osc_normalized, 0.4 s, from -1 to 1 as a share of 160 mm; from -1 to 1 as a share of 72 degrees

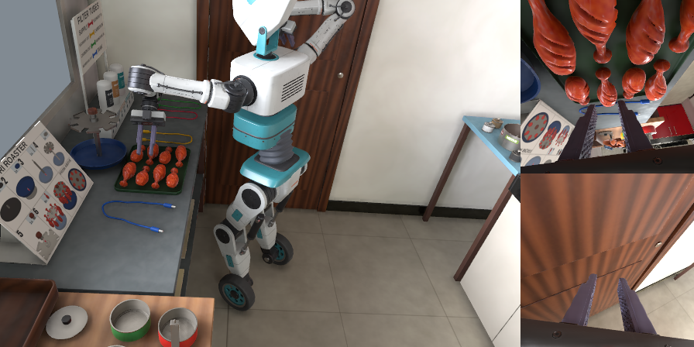R 219 -446 1199, 5 -70 -71, -100 -6 -1, 36. L 326 416 916, -44 61 -66, -81 -59 0, 36. Base. Camera -715 1309 1793, 41 -71 -58, -83 -55 10

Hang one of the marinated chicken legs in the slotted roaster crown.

[0.000, 0.000, 0.000, 0.000, 0.000, 0.000, 0.44, -0.010, -0.002, -0.022, 0.006, 0.001, 0.004, 0.44, 0.000, 0.000, 0.000]
